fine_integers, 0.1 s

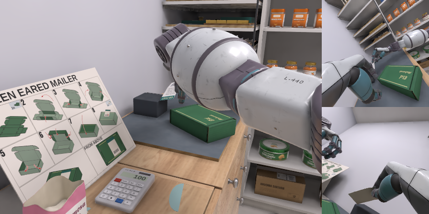R 869 -202 158, 76 52 -39, 35 17 92, 0, tips 22 51 153, 25 67 155, 9 55 79. L 767 55 190, 13 -31 -94, -32 88 -34, 38, tips 22 -29 153, 30 -87 154, 6 -87 154. Base. Camera 466 859 422, 40 -86 -31, -90 -43 1
86884,-20191,15839,11262,19772,13562,0,2152,5142,15275,2466,6711,15513,864,5473,7891,76675,5528,18976,-5335,29787,-5187,3773,2166,-2864,15321,2964,-8661,15433,568,-8694,15414,0,0,0

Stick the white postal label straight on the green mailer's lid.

81880,-17258,15744,12529,17981,13502,0,2242,5918,14986,2665,5739,15135,863,5475,7882,76670,5562,18923,-5341,29785,-5171,3726,2164,-2877,15323,3007,-8677,15444,645,-8698,15463,-8,-4,-3
